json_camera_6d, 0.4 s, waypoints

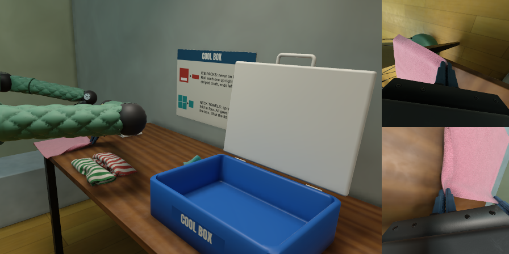R -517 74 1509, -49 81 32, -82 -56 15, 4. L -671 22 1676, -35 94 -4, 66 28 70, 3. Camera 525, 3 -96 -27
{"right": {"position": [-0.517, 0.074, 1.509], "rotation": [-0.296, 0.187, -0.937, -0.817, -0.558, 0.147], "gripper": 0.004}, "left": {"position": [-0.671, 0.022, 1.676], "rotation": [-0.669, -0.217, 0.711, 0.655, 0.280, 0.702], "gripper": 0.003}}

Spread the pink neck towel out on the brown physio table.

{"right": {"position": [-0.483, 0.070, 1.540], "rotation": [-0.302, 0.221, -0.927, -0.832, -0.536, 0.144], "gripper": 0.006}, "left": {"position": [-0.637, 0.017, 1.707], "rotation": [-0.668, -0.222, 0.711, 0.661, 0.262, 0.703], "gripper": 0.002}}
